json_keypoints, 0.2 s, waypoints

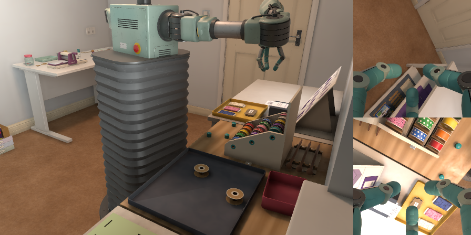R 341 -454 325, 2 -8 -100, -23 97 -9, 36, tips 0 -26 146, 23 14 146, -22 13 146. L 538 368 358, 68 18 -71, 68 18 71, 33, tips 0 25 146, 21 -12 147, -22 -12 147. Base. Camera -785 -1039 594, 64 66 -39, 72 -70 1
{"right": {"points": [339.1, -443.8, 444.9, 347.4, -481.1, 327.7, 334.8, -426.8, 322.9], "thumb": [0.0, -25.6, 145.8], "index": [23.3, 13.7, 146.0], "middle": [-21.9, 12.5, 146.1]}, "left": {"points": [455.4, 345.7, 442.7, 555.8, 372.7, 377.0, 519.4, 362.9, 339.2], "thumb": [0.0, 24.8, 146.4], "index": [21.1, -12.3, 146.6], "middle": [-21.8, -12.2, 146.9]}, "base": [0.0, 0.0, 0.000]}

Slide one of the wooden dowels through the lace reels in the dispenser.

{"right": {"points": [313.6, -528.4, 449.6, 320.5, -559.9, 331.7, 310.1, -515.1, 328.2], "thumb": [0.0, -20.6, 144.8], "index": [16.3, 9.7, 144.0], "middle": [-15.9, 9.5, 144.1]}, "left": {"points": [455.7, 345.8, 442.6, 556.0, 372.9, 376.9, 519.6, 363.1, 339.0], "thumb": [0.0, 24.8, 146.8], "index": [21.3, -12.5, 146.7], "middle": [-21.2, -12.5, 147.0]}}
